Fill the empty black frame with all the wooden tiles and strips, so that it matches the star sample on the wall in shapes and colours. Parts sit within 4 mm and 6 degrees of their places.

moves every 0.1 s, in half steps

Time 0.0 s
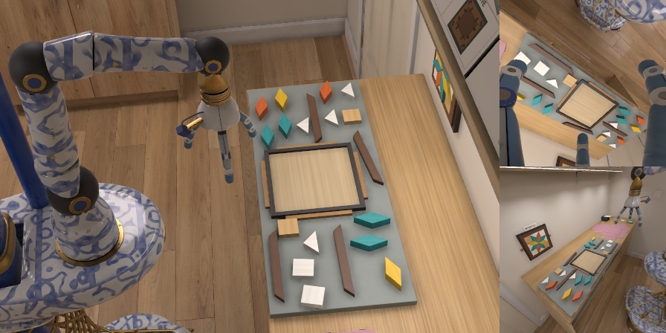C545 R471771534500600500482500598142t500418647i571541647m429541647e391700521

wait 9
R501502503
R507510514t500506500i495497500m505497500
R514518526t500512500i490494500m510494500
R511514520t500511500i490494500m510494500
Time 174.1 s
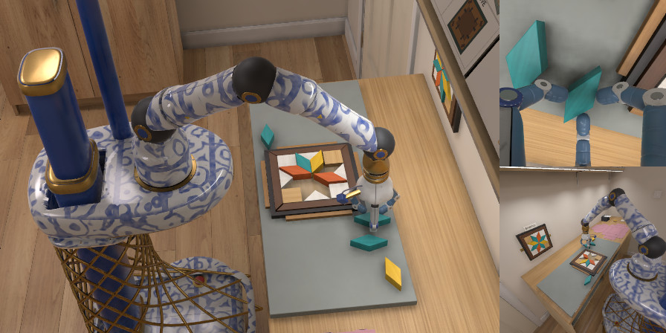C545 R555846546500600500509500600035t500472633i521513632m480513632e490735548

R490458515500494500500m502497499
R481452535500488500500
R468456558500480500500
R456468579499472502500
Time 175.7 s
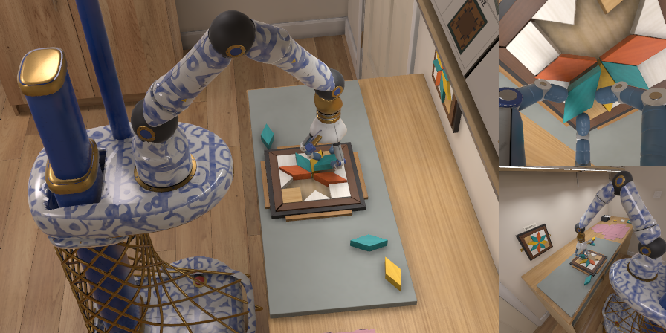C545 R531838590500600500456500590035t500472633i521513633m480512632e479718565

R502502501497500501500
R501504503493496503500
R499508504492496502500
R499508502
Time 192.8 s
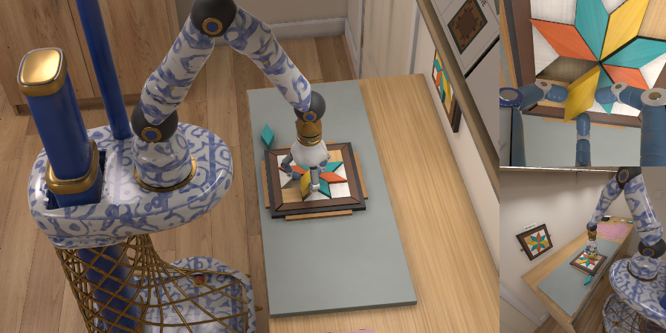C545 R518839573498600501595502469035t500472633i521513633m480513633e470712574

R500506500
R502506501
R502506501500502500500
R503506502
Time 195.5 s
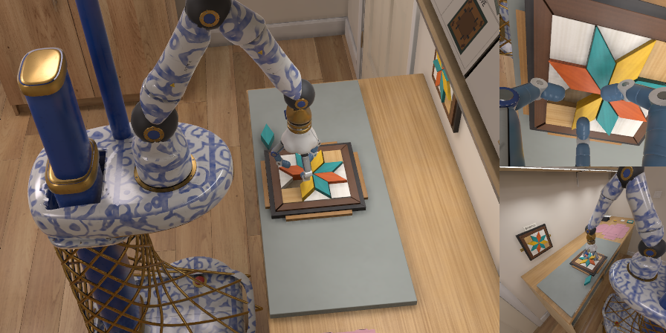C545 R511839587499600500597501477047t500468632i527516633m473516633e466710580

R440502624501474498500
R438504627500474500500
R442510618500476500500
R450516606500478500500
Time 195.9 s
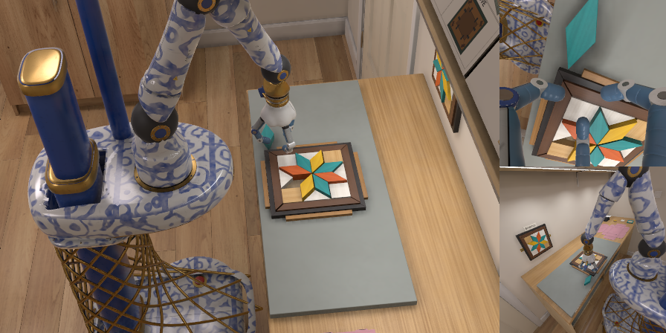C545 R499840612500600499600500495047t500468632i527516633m473516633e461709592

R461520582502482501500
R475520555502488501500
R484514530
R494506513503498499500
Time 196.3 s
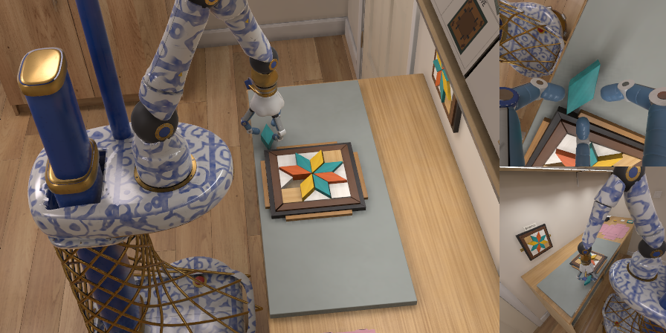C545 R493844625500600499600500505047t500468632i527516633m473516633e462711600

hold
hold
R501504498
R500510500500498500500
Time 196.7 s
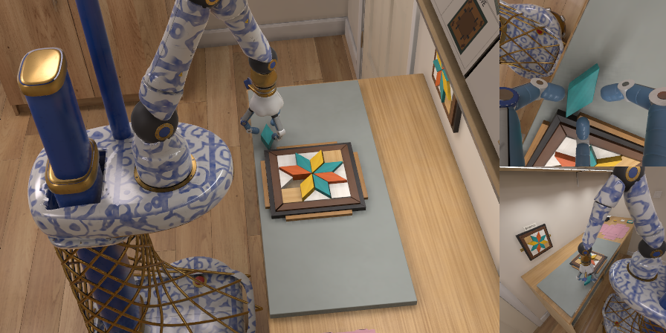C545 R493845626500600500600500505047t500468632i527516633m473516633e463711600

R500514500
R500512500
R500506500
R500502500
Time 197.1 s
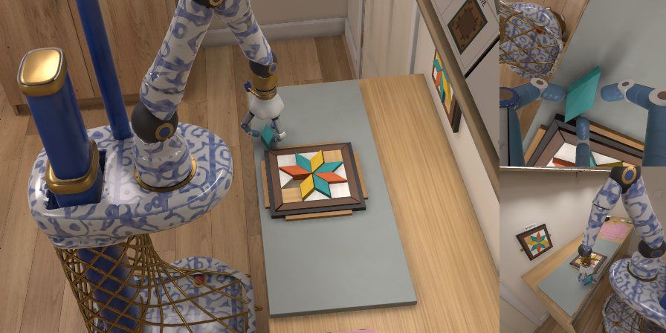C545 R493847626500600500600500506047t500468632i527516633m473516633e464712601

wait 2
Rt500502500i498499500m502498500
Rt500504500i496497500m504497500
Ri496497500
Ri496497500m504498500
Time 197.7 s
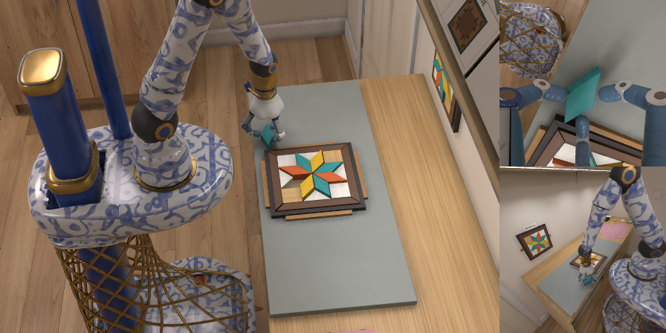C545 R493847626500600500600500506042t500471632i525515633m475514633e464712601

Rt500506500i495497500m505498500
Ri495497500m504498500
Rt500500499i499499499m501500500
Rt500502498i496497497m503497497
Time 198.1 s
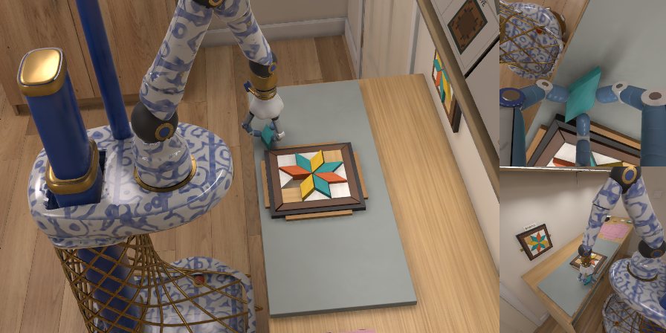C545 R493847626500600500600500506036t500473633i522513634m478514634e464712601

R500500500t500503498i495496496m505496497
R500490500
R499478497500502500500t500504498m503497498
R503464488500508500500i497497498
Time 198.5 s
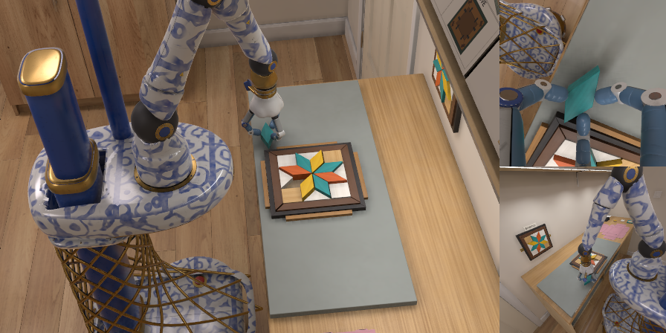C545 R493845626500600500600500505035t500472633i520513632m479513632e463711600

R510456475500518500500
R520456449500536500500
R529462425500552500500
R538474405500566500500
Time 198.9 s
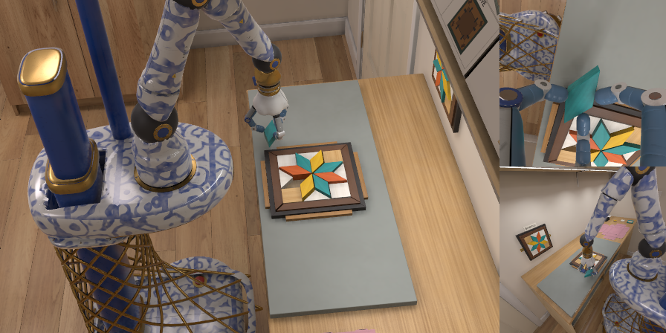C545 R497836616501600500598499481035t500472633i520513632m479513632e457707592

R541488393499576502500
R543498387499580502500i498496499m502496499
R542504388497578501500
R538510398498570499500
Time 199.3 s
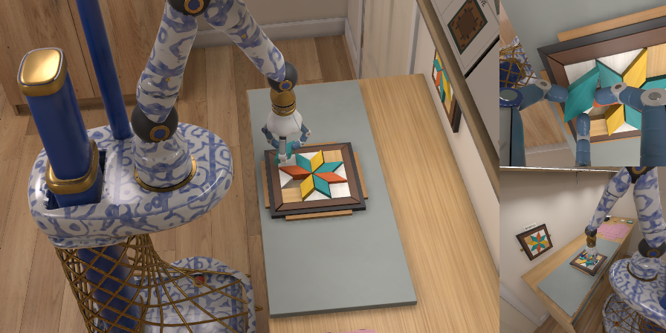C545 R504835596500600501578501437035t500472633i520513632m479513632e458706585

R532514413498560499500
R523514438498544499500
R515510460498528499500
R507506483498512499500
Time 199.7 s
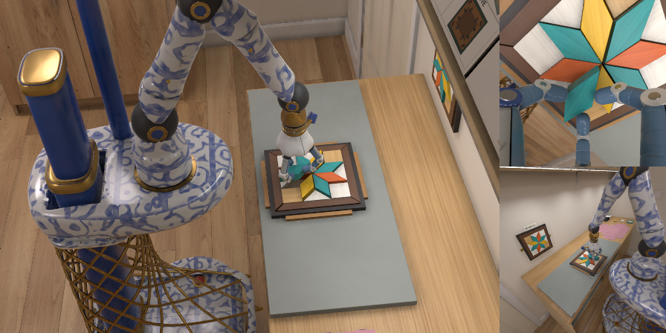C545 R510837579500600500547500412035t500472633i520512633m479513633e464708582

R503502495
hold
Ri499496499m501496498
hold
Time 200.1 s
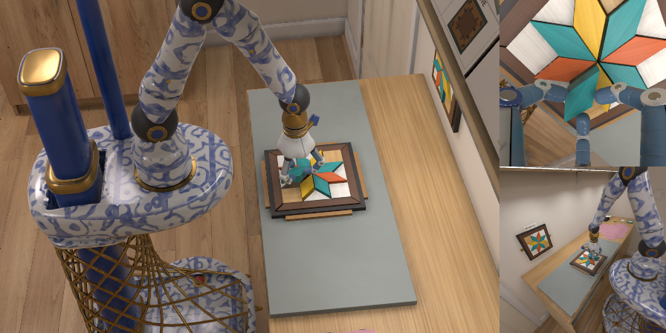C545 R511838578500600500545500411035t500472633i520512633m479513633e464708583

R498504499502500501500
R497508498503502502500
R498508499
R500506500
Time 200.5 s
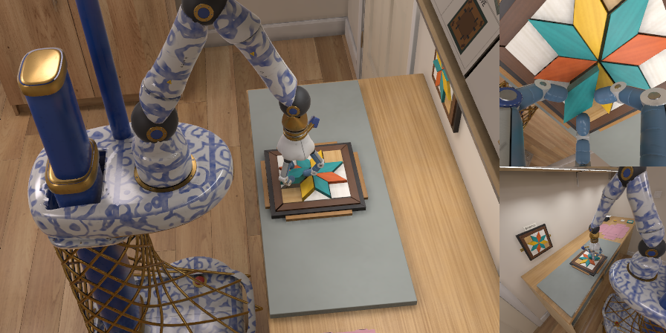C545 R510839578499600501544501410035t500471633i520512633m479512632e465709582

R500506500
R500506500
R500506500
R502506501
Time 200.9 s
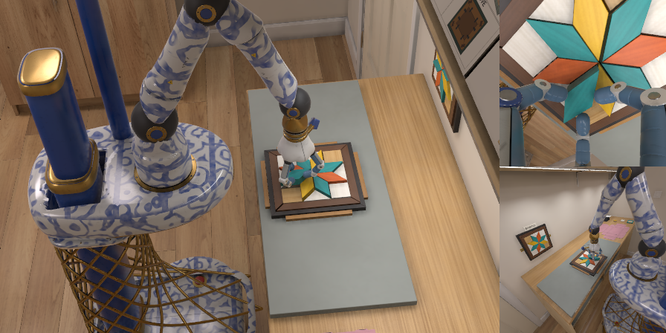C545 R510841578499600501544501410035t500471633i520512633m479512632e467710582

R504506501
R504506501
R502508501
R500508500
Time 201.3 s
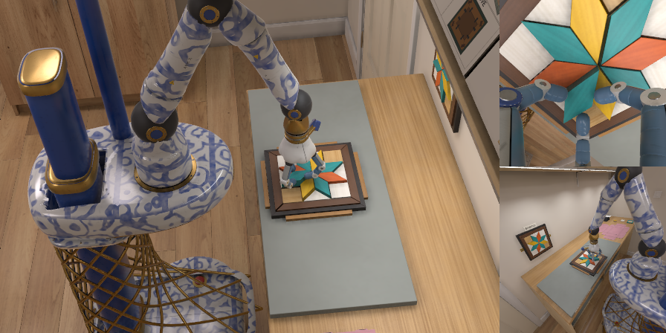C545 R511842578499600501544501410035t500471633i520512633m479512632e468711582

R500508500
R500508500
R498508499
R498508499
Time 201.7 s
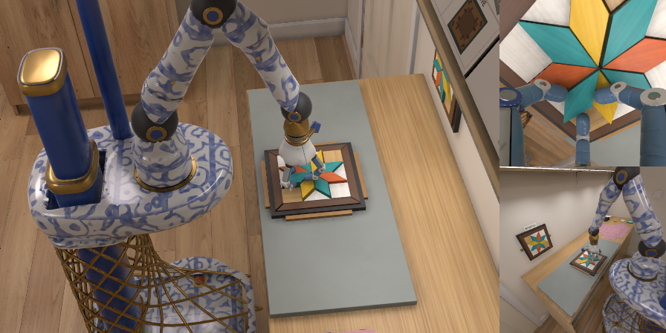C545 R511844578499600501544501410035t500471633i520512633m479512632e470711582

hold
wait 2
Rt500503498i500498499m500498499
Rt500501500i499500500m501500500
Rt500499500i501501500m499501500
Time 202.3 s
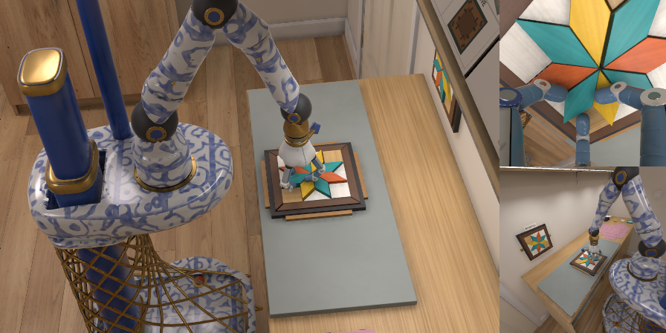C545 R511845578499600501544501410035t500471633i520512633m479512632e470712582

R499498502t500498500i502501500m498501500
R499492502t500497500i503501500m497501500
R500482500t500494502i508504501m493504501
R500468500t500497501
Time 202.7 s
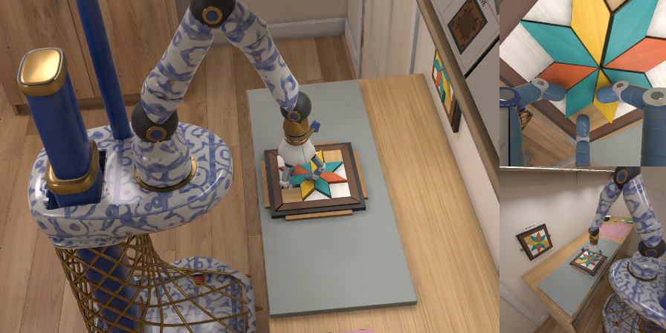C545 R511844578499600501544501410040t500469633i523513633m477513632e469711582

R502454501i505503501
R505436506m498501501
R513422513
R522414525497500501500
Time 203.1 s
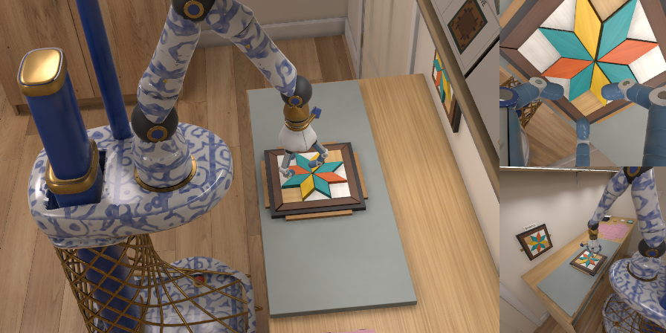C545 R512830580500600501544501410050t500467634i528516634m472517634e459706582

R531414533
R535414538
R533418537
R525430527498500499500
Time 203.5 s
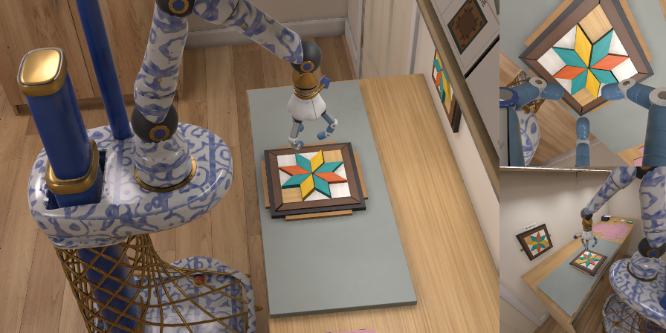C545 R519812587500600500544500410050t500467634i529516634m472517634e451704583

R516444518
R509460508
R502476504
R502490501
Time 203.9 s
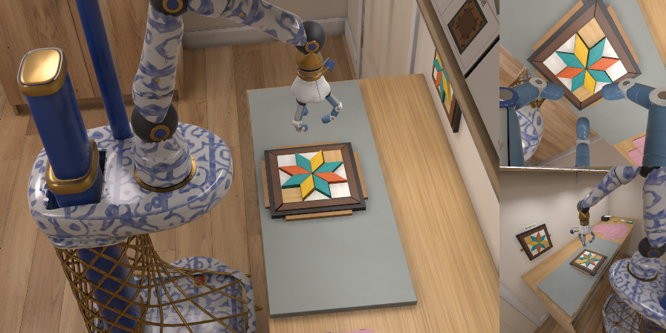C545 R521803589501600499544499410050t500467634i529516634m472517634e449703582

hold
hold
hold
hold
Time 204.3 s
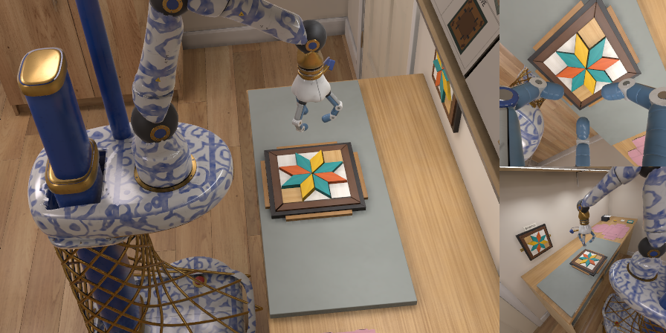C545 R521803589500600499544499410050t500467634i529516634m472517634e449703582

hold
hold
hold
hold
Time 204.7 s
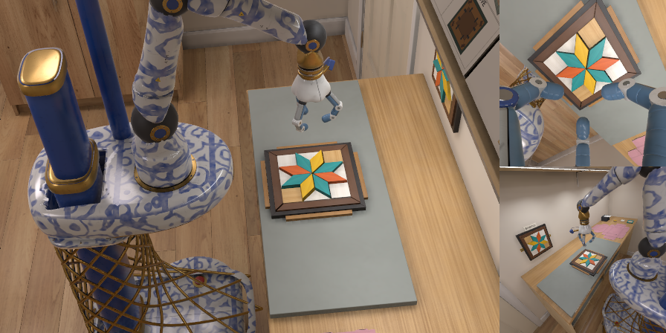C545 R521803589500600499544499410050t500467634i529516634m472517634e449703582

hold
